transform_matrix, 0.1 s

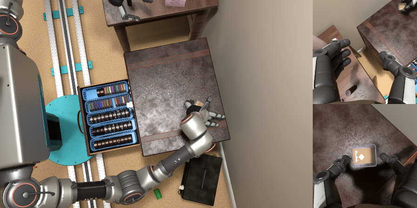R 718 -72 333, 34 36 -87, 72 -69 0, 64, tips 0 -42 145, 23 103 129, 0 40 147, -23 103 129. L 539 319 553, 67 -32 -67, -61 -75 -25, 60, tips 0 40 145, 23 -38 147, 0 -38 147, -23 -38 147. Camera 498 -197 1504, 3 15 -99, 98 -19 0
right matrix: 0.599 0.724 0.343 0.718 0.630 -0.690 0.355 -0.072 0.494 0.003 -0.870 0.333; gripper: 0.064; thumb: 0.000 -0.042 0.145; index: 0.023 0.103 0.129; middle: 0.000 0.040 0.147; ring: -0.023 0.103 0.129
left matrix: 0.424 -0.610 0.669 0.539 -0.574 -0.753 -0.322 0.319 0.700 -0.248 -0.670 0.553; gripper: 0.060; thumb: 0.000 0.040 0.145; index: 0.023 -0.038 0.147; middle: 0.000 -0.038 0.147; ring: -0.023 -0.038 0.147

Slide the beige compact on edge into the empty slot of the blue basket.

right matrix: 0.593 0.730 0.341 0.717 0.631 -0.684 0.366 -0.071 0.500 -0.001 -0.866 0.329; index: 0.023 0.104 0.128; ring: -0.023 0.104 0.128
left matrix: 0.424 -0.610 0.670 0.539 -0.574 -0.753 -0.322 0.319 0.701 -0.248 -0.669 0.553
